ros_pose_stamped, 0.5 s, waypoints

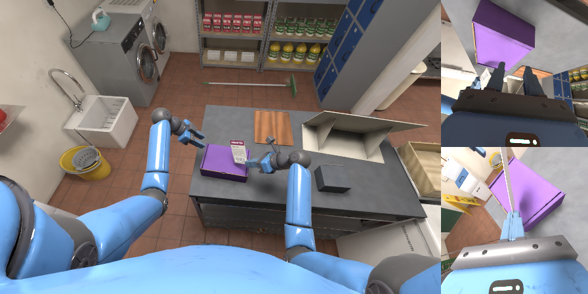R 493 -77 155, 22 71 -67, 78 -54 -31, 0. L 583 145 165, 12 -61 -79, 98 19 0, 40. Base. Camera 100 7 866, 55 6 -83, 10 -99 0
right_pose: {position: {x: 0.4934, y: -0.0770, z: 0.1554}, orientation: {x: -0.835, y: -0.370, z: -0.268, w: 0.306}}
right_gripper: {position: 0.0001}
left_pose: {position: {x: 0.5827, y: 0.1448, z: 0.1652}, orientation: {x: 0.600, y: 0.731, z: -0.207, w: 0.252}}
left_gripper: {position: 0.0403}
base: {forward: 0.0000, left: 0.0000, turn_left: 0.000}

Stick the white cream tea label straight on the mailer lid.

right_pose: {position: {x: 0.4923, y: -0.0168, z: 0.1304}, orientation: {x: -0.812, y: -0.104, z: -0.049, w: 0.572}}
right_gripper: {position: 0.0000}
left_pose: {position: {x: 0.5917, y: 0.1357, z: 0.1412}, orientation: {x: 0.612, y: 0.720, z: -0.212, w: 0.249}}
base: {forward: 0.0001, left: -0.0001, turn_left: 0.000}
